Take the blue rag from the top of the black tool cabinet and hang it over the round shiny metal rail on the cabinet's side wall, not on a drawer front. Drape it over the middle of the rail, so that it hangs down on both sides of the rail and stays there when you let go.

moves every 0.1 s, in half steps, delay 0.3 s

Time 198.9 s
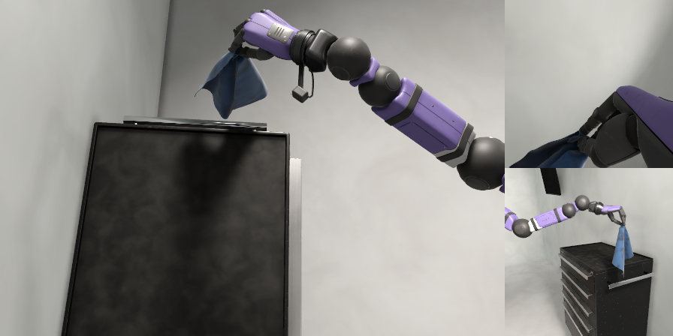C568 R505735406451583526427444539000t515542622i521554621m502548622r488548619l472550606e622739350

hold
R500498500
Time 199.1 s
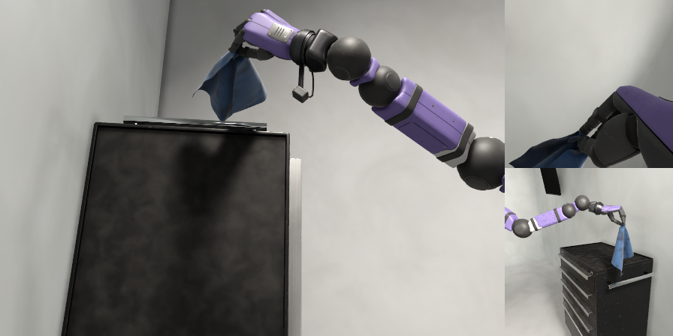C568 R505735406451583526427444539000t515542622i521554621m502548622r488548619l472550606e622739350

Re498506500
Re496510501
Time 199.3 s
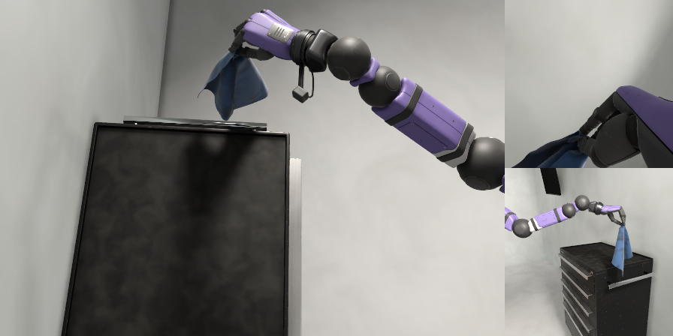C568 R505735406451583526427444539000t515542622i521554621m502548622r488548619l472550606e622739350

Re496512501
Re494510501
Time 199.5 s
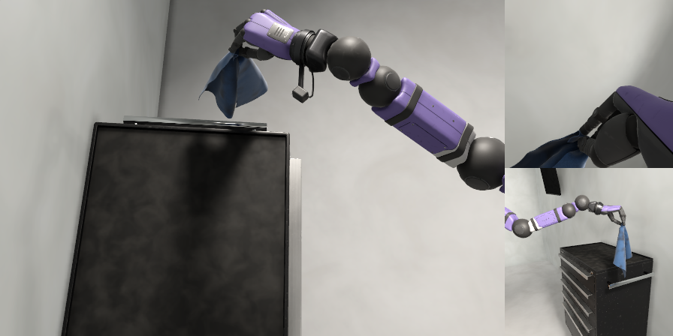C568 R505735406451583526427444539000t515542622i521554621m502548622r488548619l472550606e621739350

Re494512501
Re494514501
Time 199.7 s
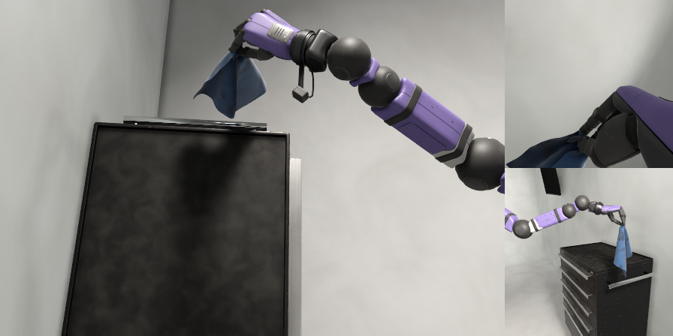C568 R505735406451583526427444539000t515542622i521554621m502548622r488548619l472550606e621740350

Re492516502
Re493516504
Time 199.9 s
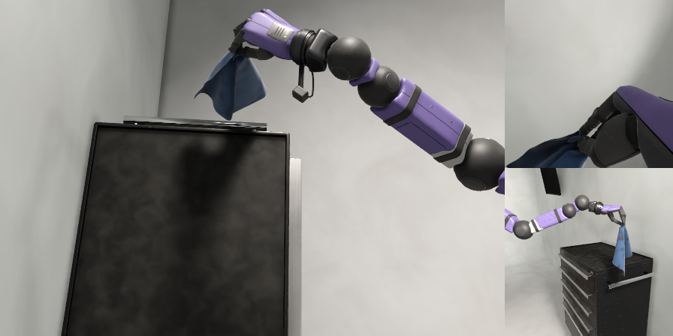C568 R505735406451583526427444539000t515542622i521554621m502548622r488548619l472550606e621741350

Re493518504
Re491518504
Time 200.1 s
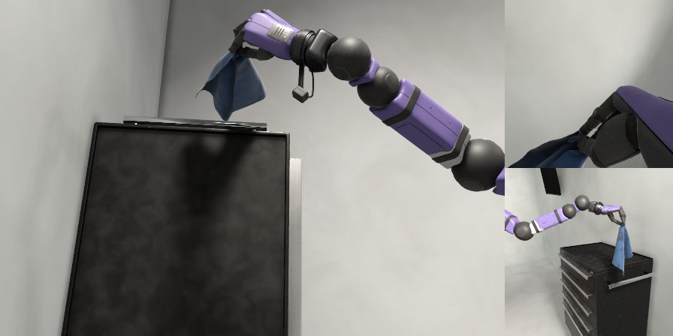C568 R505735406451583526427444539000t515542622i521554621m502548622r488548619l472550606e620743351

R500500500e491520504
Re489520504
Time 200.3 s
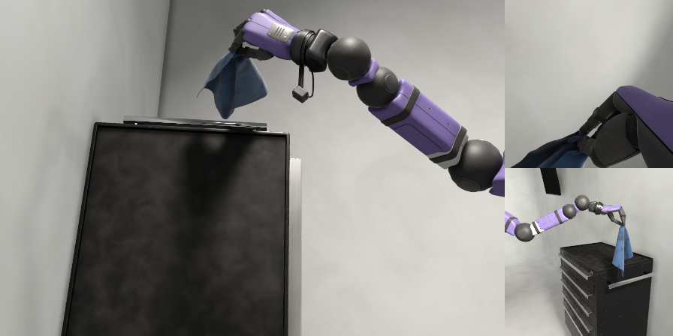C568 R505735406451583526427444539000t515542622i521554621m502548622r488548619l472550606e619745351

Re489520504
Re489522504
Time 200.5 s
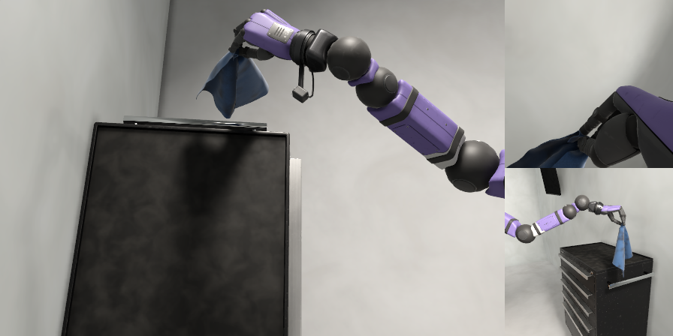C568 R505735406451583526427444539000t515542622i521554621m502548622r488548619l472550606e618747351

Re487522505
Re487522505
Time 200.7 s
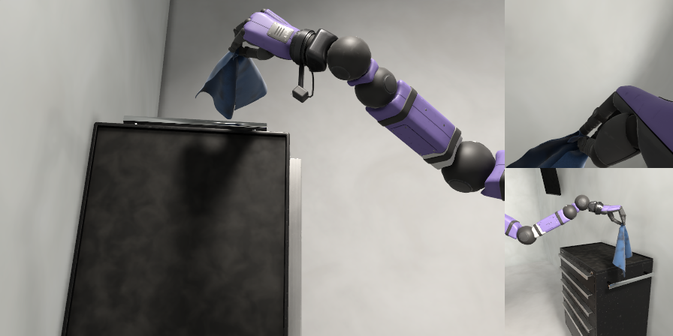C568 R505735406451583526427444539000t515542622i521554621m502548622r488548619l472550606e617749352

Re487520505
Re487518505
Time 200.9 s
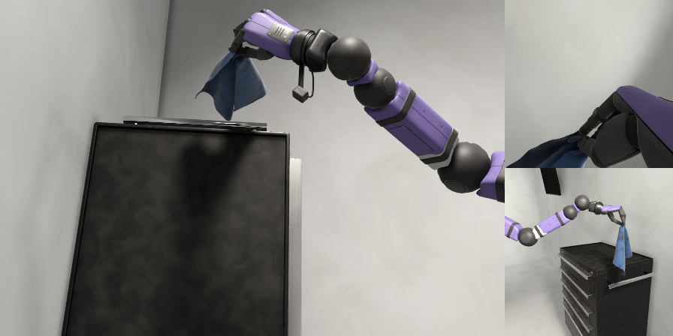C568 R505735406451583526427444539000t515542622i521554621m502548622r488548619l472550606e616751352

Re487518505
Re487518505
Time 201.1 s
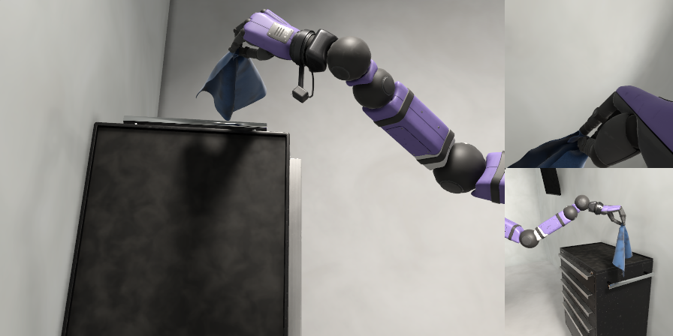C568 R505735406451583526427444539000t515542622i521554621m502548622r488548619l472550606e615753353

Re487518505
Re487518505
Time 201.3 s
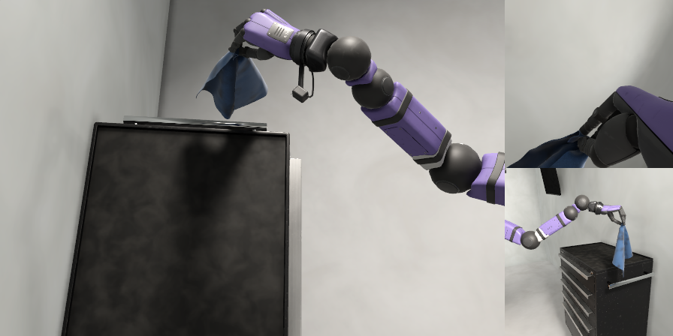C568 R505735406451583526427444539000t515542622i521554621m502548622r488548619l472550606e614755354

Re487516505
Re489516504
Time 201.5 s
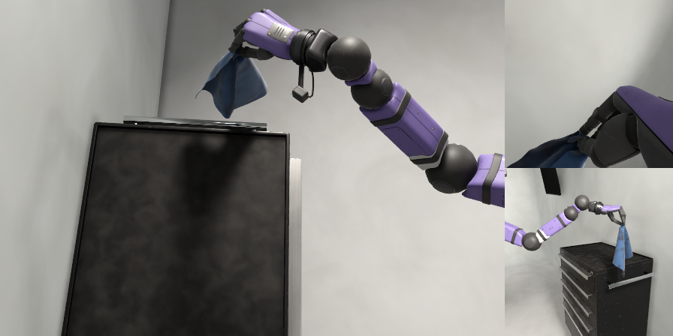C568 R505735406451583526427444539000t515542622i521554621m502548622r488548619l472550606e612757354

Re489514504
Re489514504
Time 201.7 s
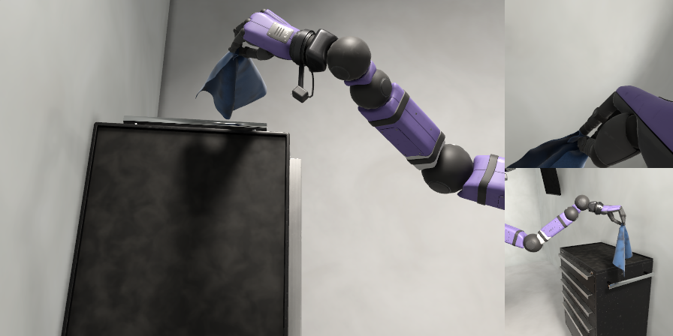C568 R505735406451583526427444539000t515542622i521554621m502548622r488548619l472550606e611759355

Re489514504
Re489512504
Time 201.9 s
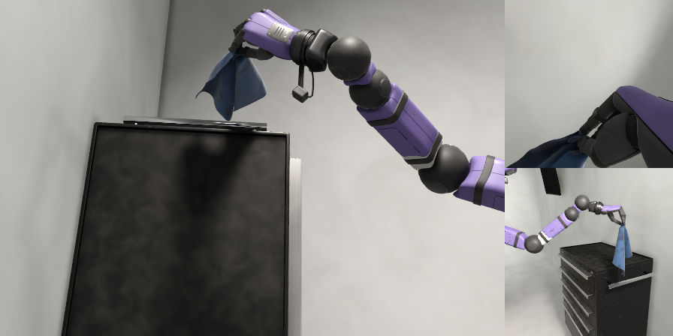C568 R505735406451583526427444539000t515542622i521554621m502548622r488548619l472550606e610760355

R498500500e491512504
Re491510504
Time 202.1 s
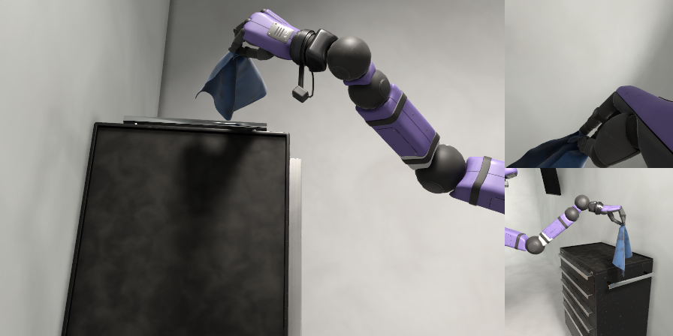C568 R505735406451583526427444539000t515542622i521554621m502548622r488548619l472550606e609762356

Re490512502
Re490512502
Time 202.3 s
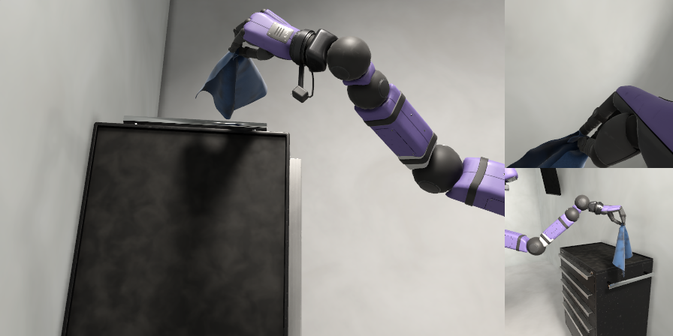C568 R505735406451583526427444539000t515542622i521554621m502548622r488548619l472550606e608763356

Re491512504
Re491510504
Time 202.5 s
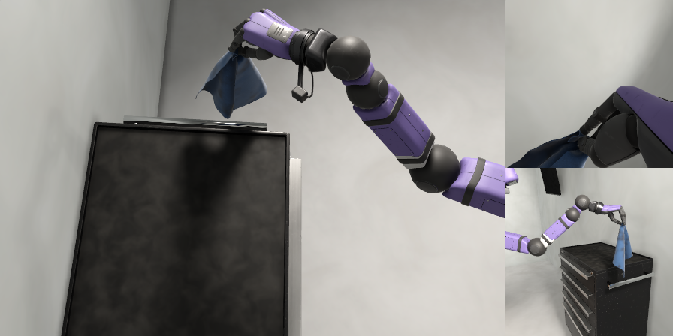C568 R505735406451583526427444539000t515542622i521554621m502548622r488548619l472550606e607764357

Re493510504
Re492508502
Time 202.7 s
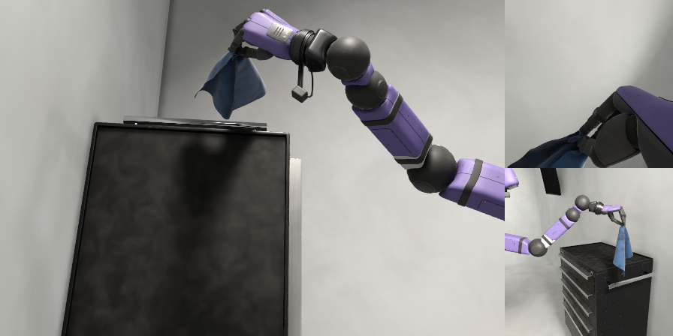C568 R505735406451583526427444539000t515542622i521554621m502548622r488548619l472550606e606765357

Re494508501
R500500500e494506501
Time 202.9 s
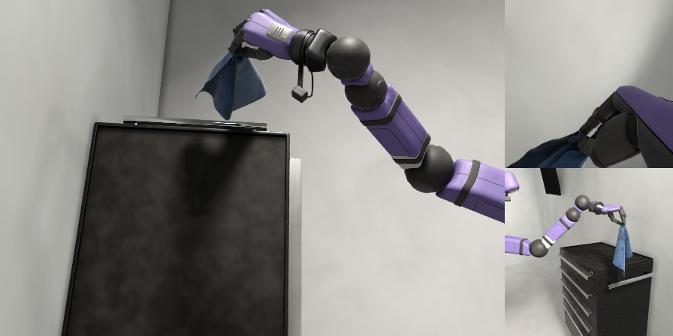C568 R505735406451583526427444539000t515542622i521554621m502548622r488548619l472550606e605766358

Re494506501
Re496506501
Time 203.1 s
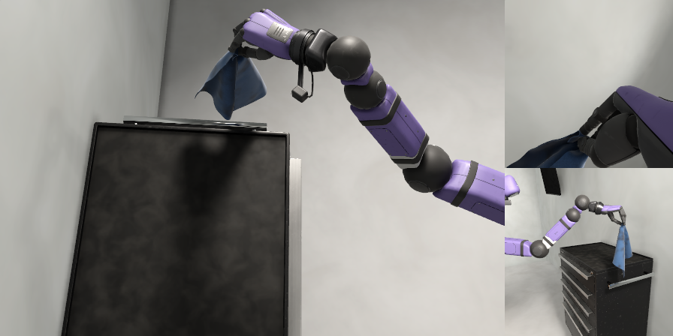C568 R505735406451583526427444539000t515542622i521554621m502548622r488548619l472550606e605767358

Re498506500
Re498502500
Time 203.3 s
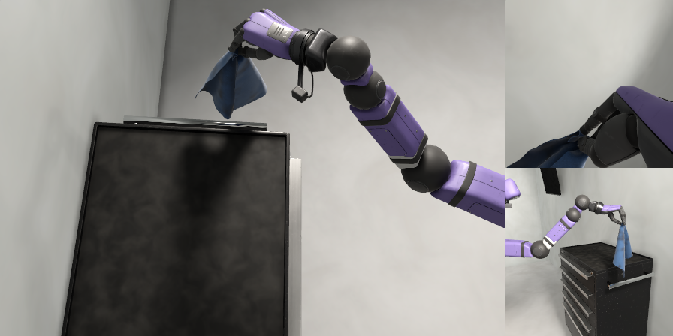C568 R505735406451583526427444539000t515542622i521554621m502548622r488548619l472550606e604767358

Re498502500
hold
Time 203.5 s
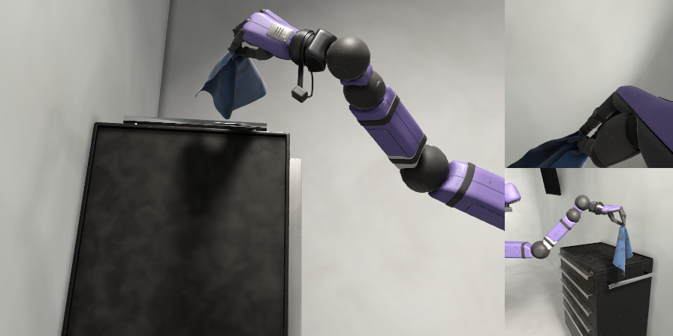C568 R505735406451583526427444539000t515542622i521554621m502548622r488548619l472550606e604768358

Re500504498
hold
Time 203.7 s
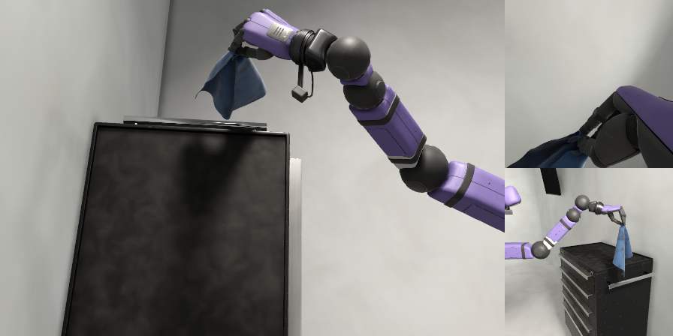C568 R505735406451583526427444539000t515542622i521554621m502548622r488548619l472550606e604768359

Re500504500
R500498500e498502500
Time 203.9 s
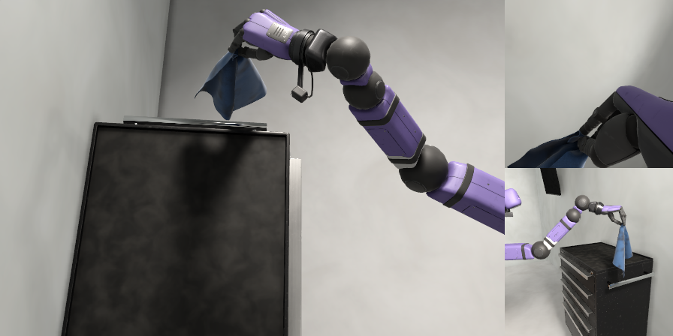C568 R505734406450583526427444539000t515542622i521554621m502548622r488548619l472550606e604768359

hold
hold
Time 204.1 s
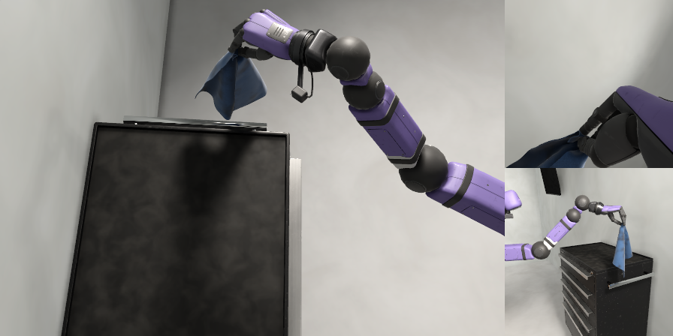C568 R505735406451583526427444539000t515542622i521554621m502548622r488548619l472550606e604768359

hold
R500504500e500504498
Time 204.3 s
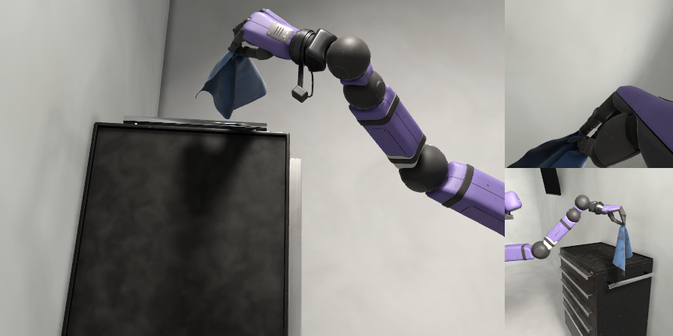C568 R505735406451583526427444539000t515542622i521554621m502548622r488548619l472550606e604768359

R500504500
hold
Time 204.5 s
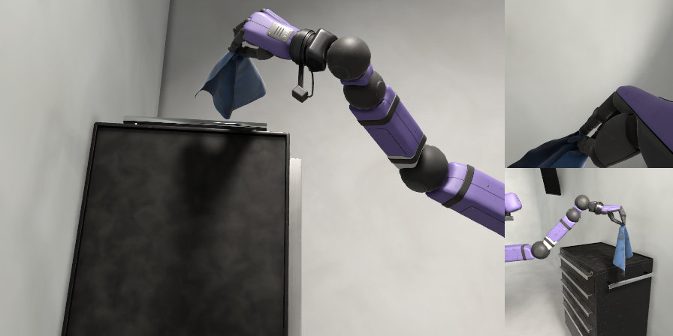C568 R505735406450583526427444539000t515542622i521554621m502548622r488548619l472550606e604768359

hold
hold
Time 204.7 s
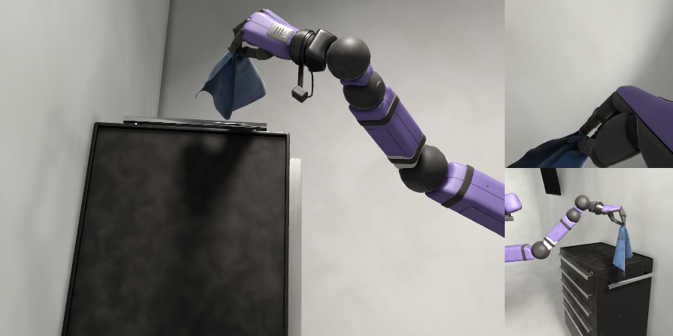C568 R505736406451583526427444539000t515542622i521554621m502548622r488548619l472550606e604768358

hold
hold
